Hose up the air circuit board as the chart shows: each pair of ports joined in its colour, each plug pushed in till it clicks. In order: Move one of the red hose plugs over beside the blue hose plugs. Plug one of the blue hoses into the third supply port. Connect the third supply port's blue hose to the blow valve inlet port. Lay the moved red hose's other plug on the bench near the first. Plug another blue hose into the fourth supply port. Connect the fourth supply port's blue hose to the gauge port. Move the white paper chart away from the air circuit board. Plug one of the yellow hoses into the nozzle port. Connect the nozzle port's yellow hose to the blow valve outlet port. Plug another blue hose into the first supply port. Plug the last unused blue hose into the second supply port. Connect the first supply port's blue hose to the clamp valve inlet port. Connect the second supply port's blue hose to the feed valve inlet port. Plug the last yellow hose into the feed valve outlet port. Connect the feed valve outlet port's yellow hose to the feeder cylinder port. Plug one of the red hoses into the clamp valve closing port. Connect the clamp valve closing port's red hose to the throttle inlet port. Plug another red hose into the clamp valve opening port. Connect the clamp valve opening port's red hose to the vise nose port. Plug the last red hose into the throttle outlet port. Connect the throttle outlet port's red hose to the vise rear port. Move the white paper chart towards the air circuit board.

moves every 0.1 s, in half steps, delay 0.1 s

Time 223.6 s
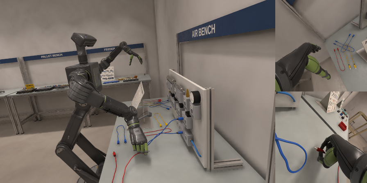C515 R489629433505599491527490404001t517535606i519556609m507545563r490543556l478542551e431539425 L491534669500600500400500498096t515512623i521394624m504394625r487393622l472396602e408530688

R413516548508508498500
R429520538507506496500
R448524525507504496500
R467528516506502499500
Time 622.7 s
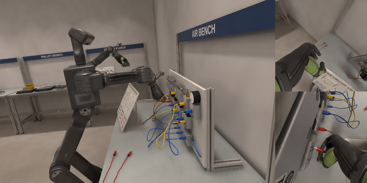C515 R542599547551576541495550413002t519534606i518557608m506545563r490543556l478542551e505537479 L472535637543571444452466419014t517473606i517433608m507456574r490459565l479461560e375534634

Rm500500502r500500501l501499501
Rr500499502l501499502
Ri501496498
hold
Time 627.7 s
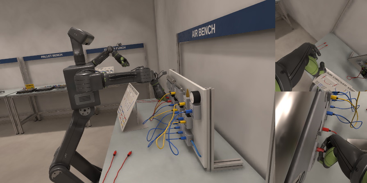C515 R546598548551576541495550413003t517534606i518558609m507545563r490543556l478542551e504538481 L472535638543571444452466419014t517473606i517433608m507456574r490459565l479461560e375534635

R466502501t500493501i499508499m500499503r500499502l500499501
R466500499t500493501i499507499m500499507r500498504l501497503
R478498497t500498500i499504500m500498507r500499503l500499504
Rt501501499m500499507r500499506l500499503
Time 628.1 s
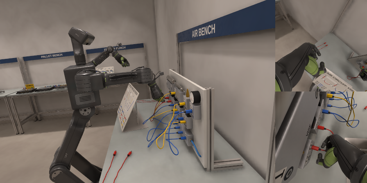C515 R540599549551576541495550413013t517526607i517566608m507543569r490541559l478540553e504538480 L472535638543571444452466419014t517473606i517433608m507456574r490459565l479461560e375534634

Rm500500505r500499505l500501504
Rr500499505l501499505
Rt500501500m500501502r500500502
Ri500498499r500500502
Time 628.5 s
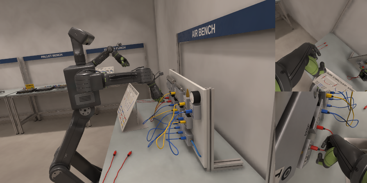C515 R540599549551576541495550413011t518528606i517565608m507543573r490540565l479539559e504538480 L472535638543571444452466419014t517473606i517433608m507456574r490459565l479461560e375534634

Rt500505500i501494499
Ri501495500
Ri501495500
Rt500502500i500496500
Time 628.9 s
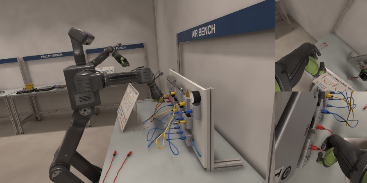C515 R540599549551576541495550413004t518533606i518560608m507544574r490540566l479539559e504538480 L472535638543571444452466419014t517473606i517433608m507456574r490459565l479461560e375534634

hold
Rt500498500i500499500
Rt500504497i501494497m500500499r500500499l500500499
Rt500503500i500499500m500500501r499500500l500500501
Rl500500501
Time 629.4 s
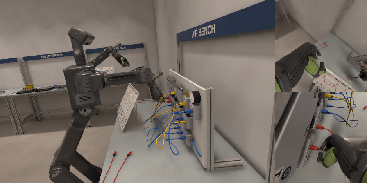C515 R540599549551576541495550413000t518535605i519556607m507544573r490540566l479539559e504538480 L472535638543571444452466419014t517473606i517433608m507456574r490459565l479461560e375534634

Rt501504499i501496499m499500500r500500499l500500499
Rt501510494i502488494m500500497r500500497l500500497
Rt500502499i500497499m499500500r501500500l500500499
R502498498t499499502i498504502m500500502l500500501
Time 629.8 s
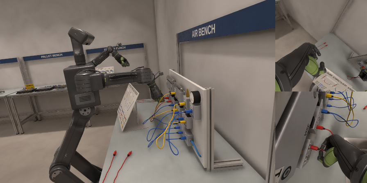C515 R540599548550576541495550413000t519539605i521553607m506544572r490540564l478539558e504538480 L472535638543571444452466419014t517473606i517433608m507456574r490459565l479461560e375534634

R510498498t499498502m500500502r500500502
R514498498t499498502i498504501
R516498498t500499501
R514498498i500500499
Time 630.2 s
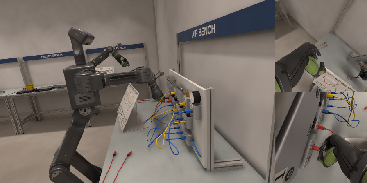C515 R542599549551576541495550413000t517537607i518557608m506543574r490540566l478539559e504538481 L472535638543571444452466419014t517473606i517433608m507456574r490459565l479461560e375534634

R512498496t500501500i500499500m500500501
R510498496t501501500l501500500
Ri500498500
R500498496
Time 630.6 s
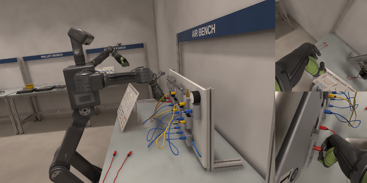C515 R543599549550576541495550413000t516537607i518558608m506543574r490540566l479539559e504538481 L472534638543571444452466419014t517473606i517433608m507456574r490459565l479461560e375534635

R486498496
R484498496t502501499i501497499
R488498498i500498499
Rt500500499i500500499
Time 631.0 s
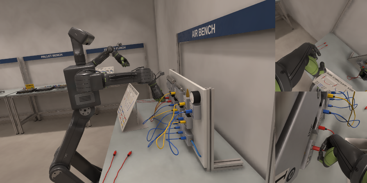C515 R542599549551576541495550413000t518537607i519556608m506543575r490540566l479539559e504538480 L473535638543571444452466419014t517473606i517433608m507456574r490459565l479461560e375534635

hold
hold
hold
R494498498
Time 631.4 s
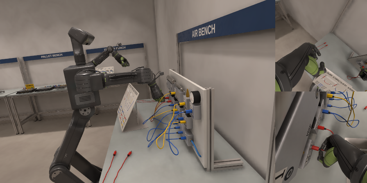C515 R541599549551576541495550413000t518537606i519557607m506543575r490540566l479539559e504538480 L472534638543571444452466419014t517473606i517433608m507456574r490459565l479461560e375534634

R490498498
R498498496i500500501
R510498496
R518498496m499500500
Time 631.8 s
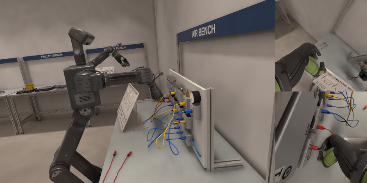C515 R541599549551576541495550413000t518537606i519557608m506543575r490540566l479539559e504538480 L472535638543571444452466419014t517473606i517433608m507456574r490459565l479461560e375534634

R518498498
R514498498m500500499
R514498498t500500501
Rt501500501i500499499
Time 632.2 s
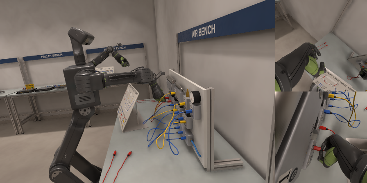C515 R543599549550576541495550413000t517537605i518558608m506544574r490540566l479539559e504538481 L472534638543571444452466419014t517473606i517433608m507456574r490459565l479461560e375534635

R508498496
R496500496t501501500i500497498
R482498496t501504498i501494497m500500498r500500498l500500498
R482498496t502507496i502492496m500500497r500500497
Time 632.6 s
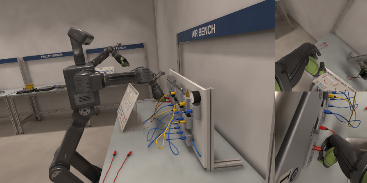C515 R543599549551576541495550413000t517537606i518557608m506543573r490540566l479539559e504538481 L472535638543571444452466419014t517473606i517433608m507456574r490459565l479461560e375534635

Rt501506497i501494497m500500497l501500497
Rt500502499i500498499m500500497r500500497
R494496498t500501500i500499500m500500497r500500497l501500498
Rm500500497l500500498
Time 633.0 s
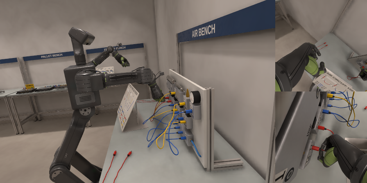C515 R542599548551576541495550413000t518538606i519555607m506544570r490540562l479539556e504538480 L472535638543571444452466419014t517473606i517433608m507456574r490459565l479461560e375534634

Rr500501498
Rl500501499
hold
Ri500499500m500500501r500501501 E508500
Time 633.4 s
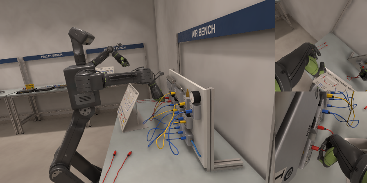C515 R541599549550576541495550413000t518538606i519555607m506544567r490541560l479540554e504538480 L472535638543571444452466419014t517473606i517433608m507456574r490459565l479461560e375534634

Rm500500502l500500501 E532500
E564500
E593500
E607500
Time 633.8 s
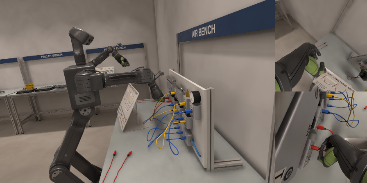C515 R541599549550576541495550413000t518538606i519555608m506543569r490541561l479540555e504538480 L472535638543571444452466419014t517473606i517433608m507456574r490459565l479461560e375534634

E601500
E575500
hold
hold
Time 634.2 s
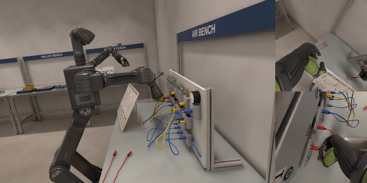C515 R541599549550576541495550413000t518538606i519555608m506543569r490541561l479540555e504538480 L472535638543571444452466419014t517473606i517433608m507456574r490459565l479461560e375534634

hold
hold
hold
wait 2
R483482496503502502500t499500500i500500499m500500501r500499501l500500501
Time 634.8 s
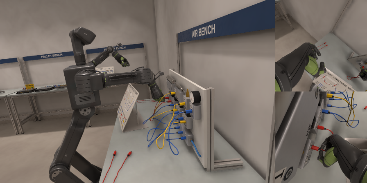C515 R541599549550576541495550413000t518538606i519555608m506543569r490541561l479540555e504538480 L472535638543571444452466419014t517473606i517433608m507456574r490459565l479461560e375534634

R469462492505504503500t500495501i499505500m500500502r500500502l500500502e505474489
R455436490510510510500t499490501i498510500m500499503l501499503
R449418486515514513500t500488502i499511500m500499503r500500502l501499503
R454412467520518517500i499508500m500500502r500500502
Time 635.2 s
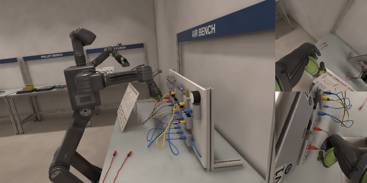C515 R534590548549576543488554417006t517532607i518562608m506543571r490541563l479540558e506532475 L472535638543571444452466419014t517473606i517433607m507456574r490459565l479461560e376535635

R464422444520520520500t500496500m500501502
R474434423520520520500t500499499m500501502r500500502l500500501
R481448410518520516500
R485460401517520514500r500499501
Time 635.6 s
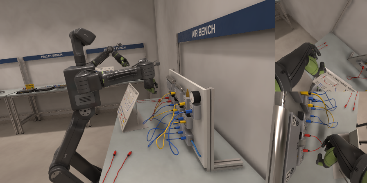C515 R527574535546575547470563428015t517526607i517568608m506543574r490541565l479539559e509528457 L472535638543571444452466419014t517473606i517433608m507456574r490459565l479461560e376535635

R487466397515520513500
R490472394513520512500e487502387
R490476394513518512500e479502389
R492480394513518509500e470504390 Le500500500
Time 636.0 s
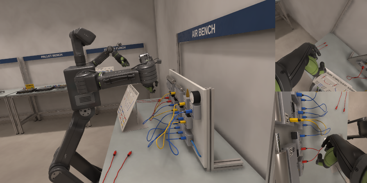C515 R524567514546574549455567441015t517526607i517568608m506544574r490540566l479539560e506529433 L472534638543571444452466419014t517473606i517433608m507456574r490459565l479461560e375534634

R494484392511518508500e461506393
R494484392511518508500e453508400
R492484394511518508500e445506404
R492488394511518508500e438506409
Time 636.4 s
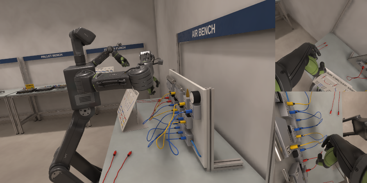C515 R523564492548572550444569454015t517526607i517568608m506544574r490540566l479539560e496530410 L472534638543571444452466419014t517473606i517433608m507456574r490459565l479461560e375534635

R494488395510516507500e429504410
R495486393510518507500
R494488395510518507500
R492488394510520507500
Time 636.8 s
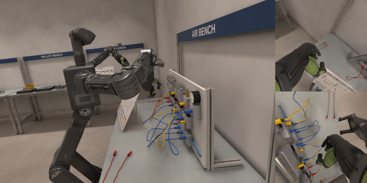C515 R521561469551571549435569468015t517526607i517568608m506544574r490540566l479539560e480531392 L472534637543571444452466419014t517473606i517433608m507456574r490459565l479461560e375534635

R493488397510520507500
R494488409509520504500
R493488424509518504500
R495490445508516503500
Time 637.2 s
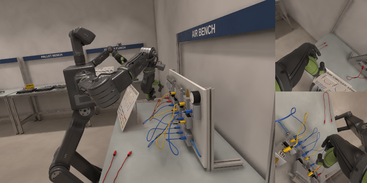C515 R520559449555569547429568483015t517526607i517568608m506544574r490540566l479539560e463532381 L472534637543571444452466419014t517473606i517433608m507456574r490459565l479461560e376534635

R497494463508514503500
R500496483503508502500
hold
R500498500
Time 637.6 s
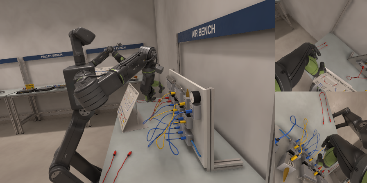C515 R520558442557568545427567492015t517526607i517568608m506544574r490540566l479539560e459532380 L472534637543571444452466419014t517473606i517433608m507456574r490459565l479461560e376534635

hold
hold
B496495494
B490486484
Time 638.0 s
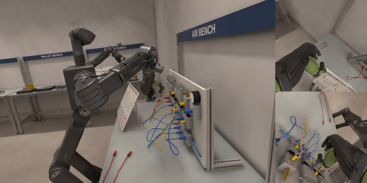C515 R519558441558569544427567492015t517526607i517568608m506544574r490540566l479539560e458532379 L473535637542571444451466420014t517473606i517433608m507456574r490459565l479461560e376534634

B482475473
B475467463
B469459454
B464454447
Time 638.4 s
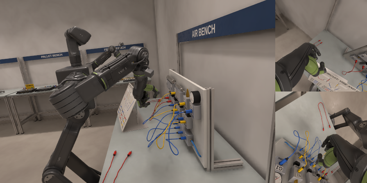C515 R506558413562568538426567500015t517526607i517568608m506544574r490540566l479539560e437532358 L480534613536571440443466425014t517473606i517433608m507456574r490459565l479461560e383534621

B461450443
B460449441
B461450442
B463453445
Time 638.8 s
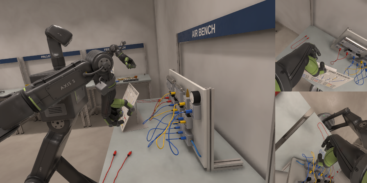C515 R478558372568568527427567512015t517526607i517568608m506544574r490540566l479539560e402532330 L486534573525571435431466436014t517473606i517433608m507456574r490459565l479461560e393534598

B466457450
B471463457
B478471467
B486480478
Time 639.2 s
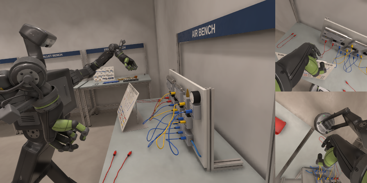C515 R451558344571568518430568522015t517526607i517568608m506544574r490540566l479539560e371532313 L486534542517572432423467445014t517473606i517433608m507456574r490459565l479461560e397534580

B493490489
hold
hold
hold
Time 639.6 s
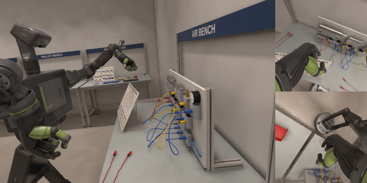C515 R448558342571568517430567523015t517526607i517568608m506544574r490540566l479539560e367532311 L487535540516571432422466447014t517473606i517433608m507456574r490459565l479461560e398534577

hold
hold
hold
hold
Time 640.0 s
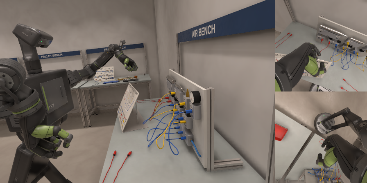C515 R448558341571568517430567523015t517526607i517568608m506544574r490540566l479539560e367532311 L486534539516571432422466447014t517473606i517433608m507456574r490459565l479461560e398534577

hold
L495504483498496508500t500502500i500498500
L487506459497490518500
L479508431495488528500
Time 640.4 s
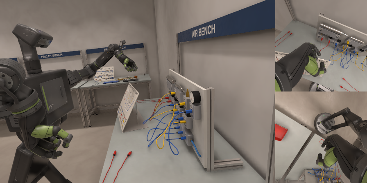C515 R448558342571568517430567523015t517526607i517568608m506544574r490540566l479539560e367532311 L485535535514571431426461445016t517475606i517431608m507456574r490459565l479461560e400533577

L471508409493488535500
L464510401495488536500
L462508401498486534500
L460508403502482533500
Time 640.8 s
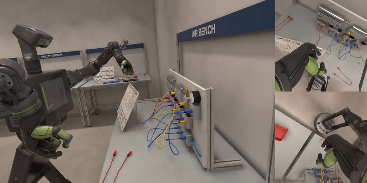C515 R448558342571568517430567523015t517526607i517568608m506544574r490540566l479539560e367532311 L478538515502570429444442440017t517475606i517431608m507456574r490459565l479461560e410528574

L455508404504480531500
L453508404507478530500e568458466
L453508404509476528500e572448455
L453510405514474525500
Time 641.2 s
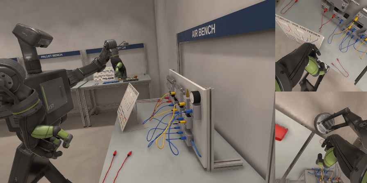C515 R448558342571568517430567523015t517526607i517568608m506544574r490540566l479539560e367532311 L468540494498574432469435430017t517475606i517431608m507456574r490459565l479461560e425520567

L451512405516474523500
L449516407520470524500
L450520409522468523500e577444407
L450526411524468521500e569444395
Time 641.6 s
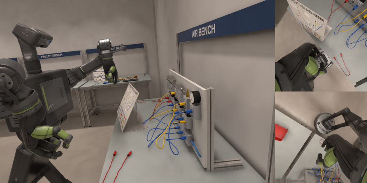C515 R448558341571568517430567523015t517526607i517568608m506544574r490540566l479539560e367532311 L458544473498582443496443418017t517475606i517431608m507456574r490459565l479461560e442508550

L449534413524468521500e563452386
L453546418527466519500
L458556423529464518500
L466570432530464516500
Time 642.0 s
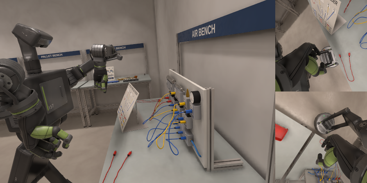C515 R448558341571568517430567523015t517526607i517568608m506544574r490540566l479539560e367532311 L448555455497592461526463411017t517475606i517431608m507456574r490459565l479461560e455500524

L472580442528464513500
L480590453527464509500
L489594463526466505500
L497598473524466503500e520546426
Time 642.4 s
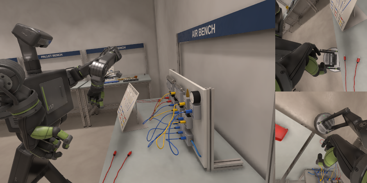C515 R448558341571568517430567523015t517526607i517568608m506544574r490540566l479539560e367532311 L444574445497598481551485415017t517475606i517431608m507456574r490459565l479461560e463507502

L504602480522466500500e515550434
L509602485523468498500
L512602490521468496500
L515602495522468494500
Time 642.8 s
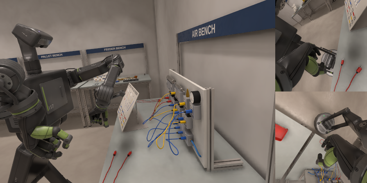C515 R448558341571568517430567523015t517526607i517568608m506544574r490540566l479539560e367532311 L446597441500600498571499430017t517475606i517431608m507456574r490459565l479461560e465519489

L519602497522470494500e504578458
L519602497520470492500e502590466
L520600500520472492500e495598473
L516586503516476493500e491590482
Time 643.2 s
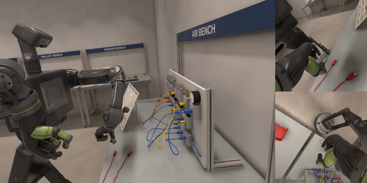C515 R448558341571568517430567523015t517526607i517568608m506544574r490540566l479539560e367532311 L451620441503599516585506448017t517475606i517431608m507456574r490459565l479461560e465538482

L512566502511480496500e490566490
L507546503505486497500e492544490
L504530503502492498500e494532501
L502512502e496522501
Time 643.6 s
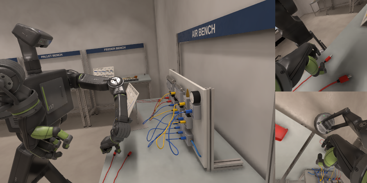C515 R448558341571568517430567523015t517526607i517568608m506544574r490540566l479539560e367532311 L454631442503598522591507458017t517475606i517431608m507456574r490459565l479461560e464549480

L498506502500498500500e497518506
hold
hold
hold
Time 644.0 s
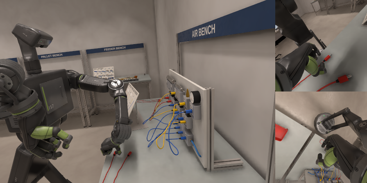C515 R448558341571568517430567523015t517526607i517568608m506544574r490540566l479539560e367532311 L453632442502598522591507459017t517475606i517431608m507456574r490459565l479461560e463552481

L500498502
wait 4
L497498504
L497498506
hold
hold
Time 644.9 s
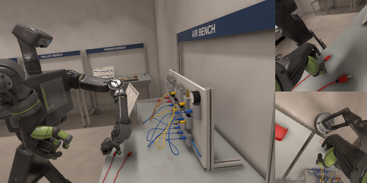C515 R448558341571568517430567523015t517526607i517568608m506544574r490540566l479539560e367532311 L453632442502598522591507459017t517475606i517431608m507456574r490459565l479461560e464552481

hold
L500510512498498498500
L500522522497498495500
L499528526497498495500
